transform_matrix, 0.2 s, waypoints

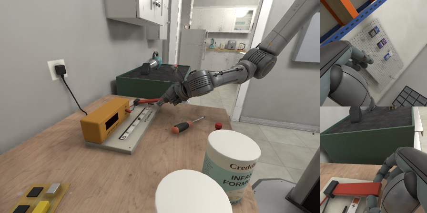R 592 -601 43, 48 -54 -69, -75 -67 0, 12, tips 21 34 128, 21 74 130, 8 53 75, -12 51 67, -26 49 61. L 635 336 256, 79 -59 17, -48 -77 -42, 114, tips 18 13 147, 25 -124 148, 5 -124 149, -15 -125 145, -33 -123 122. Camera 943 -74 315, -51 -75 -42, -83 55 3
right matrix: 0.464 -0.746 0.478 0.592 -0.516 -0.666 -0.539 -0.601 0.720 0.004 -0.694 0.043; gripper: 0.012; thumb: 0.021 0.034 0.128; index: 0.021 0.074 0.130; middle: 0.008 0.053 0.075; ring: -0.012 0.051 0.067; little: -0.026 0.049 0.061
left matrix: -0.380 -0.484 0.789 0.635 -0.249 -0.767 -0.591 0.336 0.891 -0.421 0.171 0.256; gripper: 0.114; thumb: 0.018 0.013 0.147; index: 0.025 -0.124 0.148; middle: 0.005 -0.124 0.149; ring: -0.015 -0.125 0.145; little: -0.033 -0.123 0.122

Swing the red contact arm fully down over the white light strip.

right matrix: 0.471 -0.746 0.470 0.589 -0.524 -0.666 -0.531 -0.601 0.709 0.004 -0.705 0.023; gripper: 0.000; thumb: 0.020 0.038 0.126; index: 0.022 0.067 0.127; middle: 0.008 0.052 0.076; ring: -0.012 0.051 0.066; little: -0.025 0.049 0.061
left matrix: -0.381 -0.483 0.788 0.635 -0.249 -0.768 -0.591 0.336 0.890 -0.421 0.172 0.257
